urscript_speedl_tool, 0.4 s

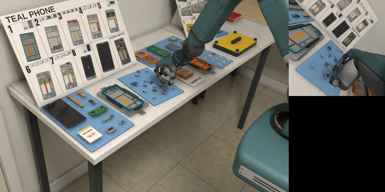R 122 657 1026, 4 100 4, -64 0 77, 8, tips 18 30 106, 18 63 108, 6 44 65. Base. Camera 1507, 4 58 81, 100 -7 0

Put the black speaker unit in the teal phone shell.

speedl(in_tool([0.222, -0.020, 0.000, -0.01, 0.09, -0.30]), a=5)
rq_move(255)
set_thumb([0.000, 0.000, 0.000])
set_index([0.000, 0.000, 0.000])
set_middle([0.000, 0.000, 0.000])
set_base([0.000, 0.000, 0.000])
